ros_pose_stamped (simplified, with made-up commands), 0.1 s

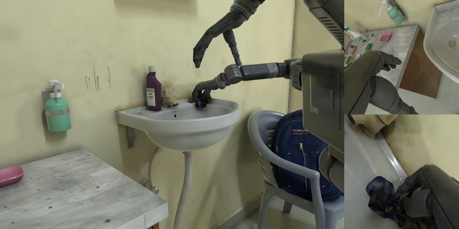R 406 -550 959, 29 -34 -90, 89 -24 38, 0, tips 8 52 119, 21 53 125, 3 61 128, -13 50 122, -28 52 109. L 362 -72 1163, 0 0 -100, -100 0 0, 96, tips 15 12 123, 21 -106 124, 4 -106 125, -13 -107 122, -28 -104 102. Camera 440 676 1185, 8 -97 -23, -100 -7 -4
right_pose: {position: {x: 0.4062, y: -0.5497, z: 0.9585}, orientation: {x: 0.787, y: 0.573, z: 0.017, w: 0.228}}
right_gripper: {position: 0.0000}
right_thumb: {thumb_x: 0.0080, thumb_y: 0.0518, thumb_z: 0.1188}
right_index: {index_x: 0.0211, index_y: 0.0533, index_z: 0.1250}
right_middle: {middle_x: 0.0027, middle_y: 0.0612, middle_z: 0.1279}
right_ring: {ring_x: -0.0127, ring_y: 0.0502, ring_z: 0.1220}
right_little: {little_x: -0.0279, little_y: 0.0520, little_z: 0.1092}
left_pose: {position: {x: 0.3617, y: -0.0721, z: 1.1628}, orientation: {x: -0.707, y: 0.707, z: 0.001, w: 0.001}}
left_gripper: {position: 0.0960}
left_thumb: {thumb_x: 0.0150, thumb_y: 0.0120, thumb_z: 0.1231}
left_index: {index_x: 0.0211, index_y: -0.1056, index_z: 0.1242}
left_middle: {middle_x: 0.0040, middle_y: -0.1062, middle_z: 0.1253}
left_ring: {ring_x: -0.0126, ring_y: -0.1069, ring_z: 0.1215}
left_little: {little_x: -0.0282, little_y: -0.1044, little_z: 0.1022}

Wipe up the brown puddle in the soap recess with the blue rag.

right_pose: {position: {x: 0.3989, y: -0.5460, z: 0.9556}, orientation: {x: 0.787, y: 0.573, z: 0.016, w: 0.226}}
right_thumb: {thumb_x: 0.0170, thumb_y: 0.0598, thumb_z: 0.1168}
right_index: {index_x: 0.0198, index_y: 0.0437, index_z: 0.1209}
right_middle: {middle_x: 0.0047, middle_y: 0.0492, middle_z: 0.1229}
right_ring: {ring_x: -0.0126, ring_y: 0.0500, ring_z: 0.1220}
right_little: {little_x: -0.0277, little_y: 0.0528, little_z: 0.1092}
left_pose: {position: {x: 0.3616, y: -0.0720, z: 1.1627}, orientation: {x: -0.707, y: 0.707, z: 0.000, w: 0.001}}
